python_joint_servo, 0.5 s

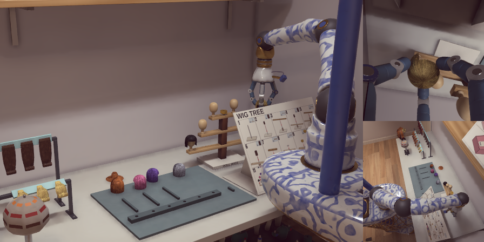R joints 52 56 53 69 -43 75 -73, 581 -238 241, -1 1 -100, 31 95 0, 41, tips 0 -29 147, 25 14 147, -25 14 147. Torso joints 588. Base. Camera -735 1090 747, 78 -55 -30, -58 -82 1
arm.servo_j([0.901, 0.985, 0.926, 1.210, -0.759, 1.301, -1.269])
arm.gripper.move(0.041)
arm.move_thumb(0.000, -0.029, 0.147)
arm.move_index(0.025, 0.014, 0.147)
arm.move_middle(-0.025, 0.014, 0.147)
torso.move(0.588)
base.move(0.000, 0.000, 0.000)

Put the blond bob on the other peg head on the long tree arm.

arm.servo_j([0.810, 1.169, 0.947, 1.007, -0.881, 1.328, -1.649])
arm.gripper.move(0.026)
arm.move_thumb(0.000, -0.024, 0.145)
arm.move_index(0.018, 0.011, 0.145)
arm.move_middle(-0.018, 0.010, 0.145)
torso.move(0.589)
